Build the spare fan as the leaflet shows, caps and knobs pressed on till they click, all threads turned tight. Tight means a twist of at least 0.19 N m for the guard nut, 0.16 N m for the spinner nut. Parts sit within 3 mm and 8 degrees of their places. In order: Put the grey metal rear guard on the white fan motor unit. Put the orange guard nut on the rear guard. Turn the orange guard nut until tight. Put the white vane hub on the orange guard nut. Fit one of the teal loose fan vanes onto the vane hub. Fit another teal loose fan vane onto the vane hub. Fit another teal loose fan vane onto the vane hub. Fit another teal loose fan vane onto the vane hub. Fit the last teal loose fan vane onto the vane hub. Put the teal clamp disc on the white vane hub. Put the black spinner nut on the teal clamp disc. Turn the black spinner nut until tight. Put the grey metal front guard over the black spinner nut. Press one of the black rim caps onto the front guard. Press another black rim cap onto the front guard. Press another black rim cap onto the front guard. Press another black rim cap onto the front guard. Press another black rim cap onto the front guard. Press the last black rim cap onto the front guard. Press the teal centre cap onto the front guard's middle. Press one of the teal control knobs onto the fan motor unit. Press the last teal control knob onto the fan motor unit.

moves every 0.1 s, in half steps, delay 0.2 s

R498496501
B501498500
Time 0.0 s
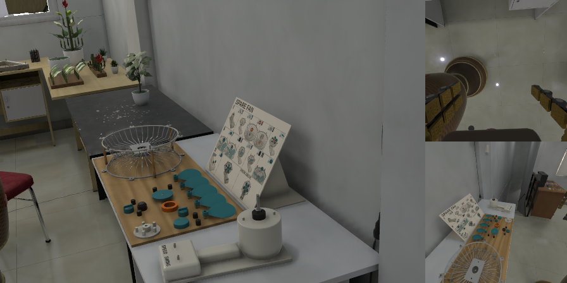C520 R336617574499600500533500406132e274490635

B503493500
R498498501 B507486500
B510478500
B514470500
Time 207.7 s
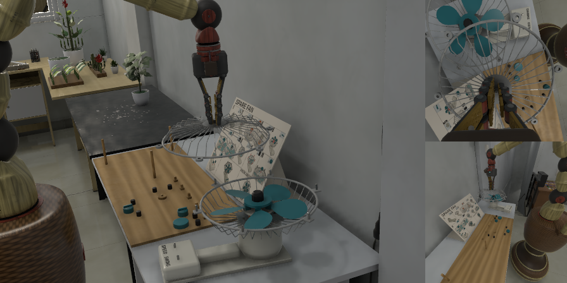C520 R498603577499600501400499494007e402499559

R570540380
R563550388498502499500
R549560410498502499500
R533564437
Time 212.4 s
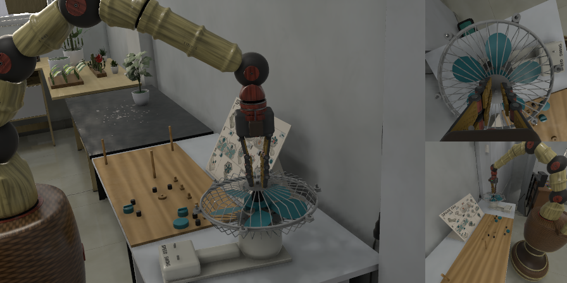C520 R519631541499600500400499497020e425516547

R458456538500516500500
R438456562500524500503
R419464584500530500500
R407480593500534500504
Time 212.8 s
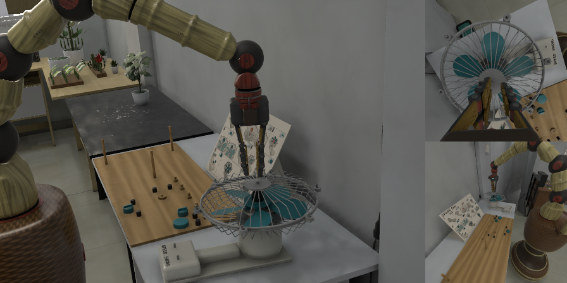C520 R516624544500600500400500504020e420511549

R403502594501536502500
R405522594501536502505
R410548588501534502500
R418566580502534501500
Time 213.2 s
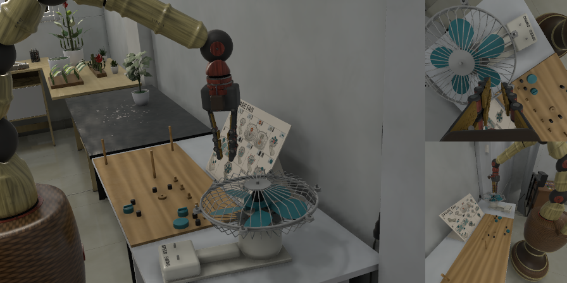C520 R499620562501600499404501526024e405502555

R431588566502534501500
R442602555502534501503
R456618543502534501500
R469624531502534499500
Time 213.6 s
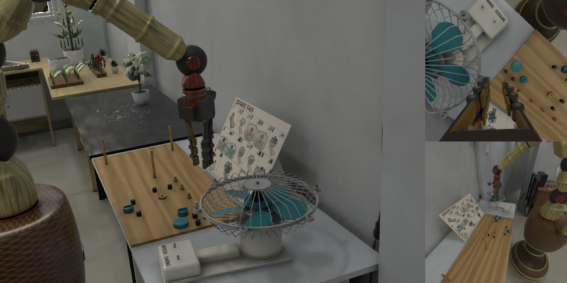C520 R481635580500600499414501551026e400502563

R479624516502534499500
R487612507502530499500
R494586502502520499500
R498558499499510498500
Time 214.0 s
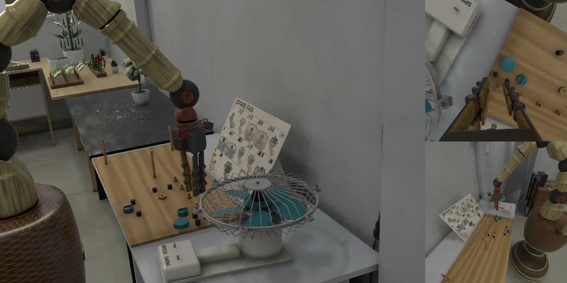C520 R475657586500600499427500568028e408509567

R499526498
hold
R499498498502500499500
hold
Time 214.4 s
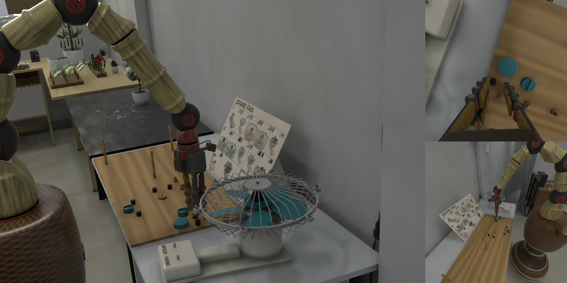C520 R474671587500600499434500575028e415516570

hold
hold
R499496498
hold
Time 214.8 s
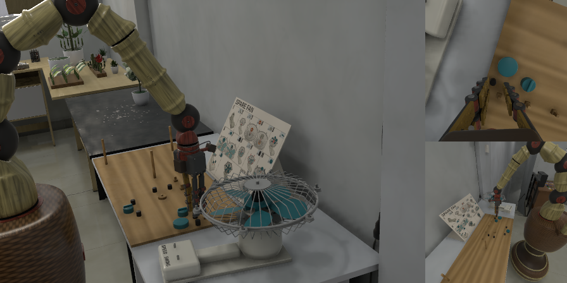C520 R474671586500600500434500575028e415517569

R501494496
hold
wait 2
R501514496
R502530493
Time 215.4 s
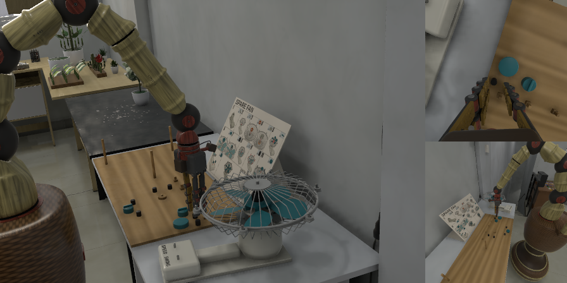C520 R475671586500600500434500575028e415516569

R500540494
R501534498
R499520498
hold
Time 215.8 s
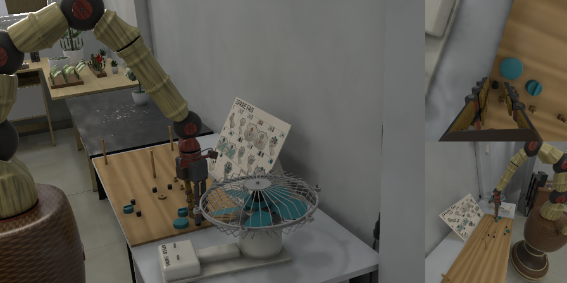C520 R475678585499600500434500575028e419521570

hold
R498496499500500500472
hold
hold
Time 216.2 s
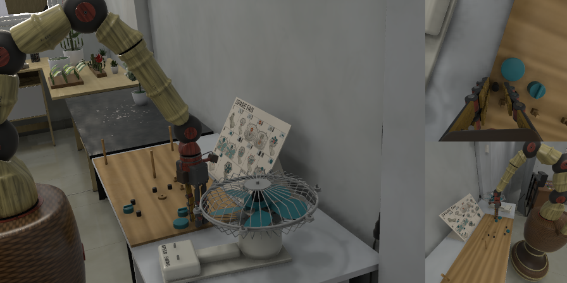C520 R475679585500600500434500575028e420522570

hold
hold
hold
hold
hold
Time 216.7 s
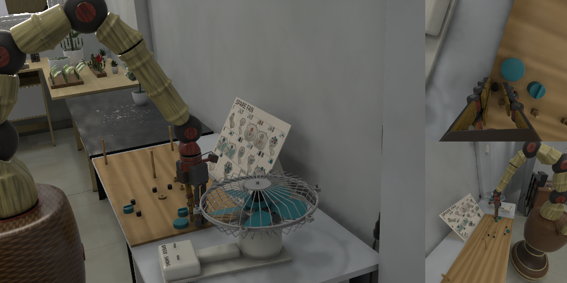C520 R475679585500600500434500575016e420522570

hold
hold
hold
hold
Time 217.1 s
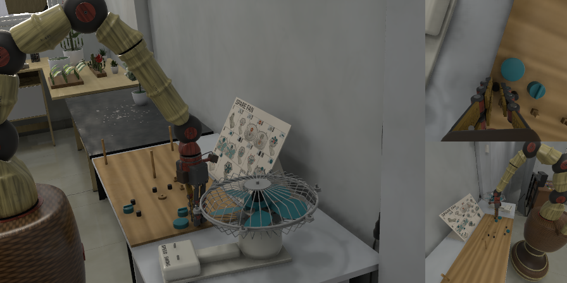C520 R475679585500600500434500575014e420522570

hold
hold
R499478498
R499454498
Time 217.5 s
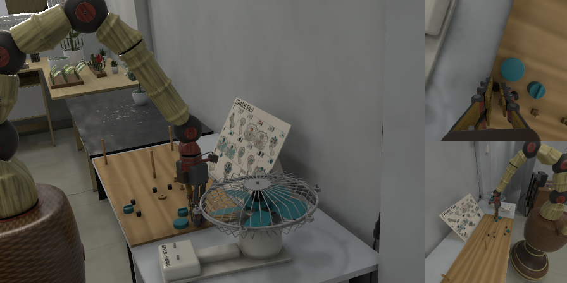C520 R475679585500600500434500575013e420522570

R499418498499504498500
R497392497500508500500
R503368489500516500500
R508360475501522502500
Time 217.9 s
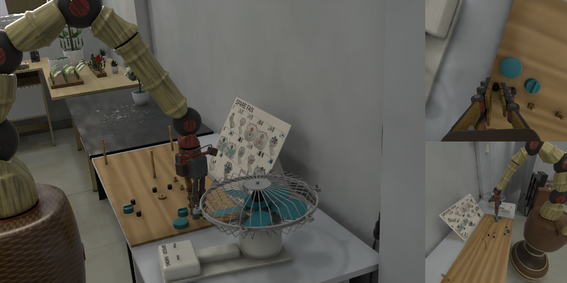C520 R475671585500600500434500576013e415517569

R517362456501526502500
R521374439501528502500
R528392426501526502500
R529412422499522502500
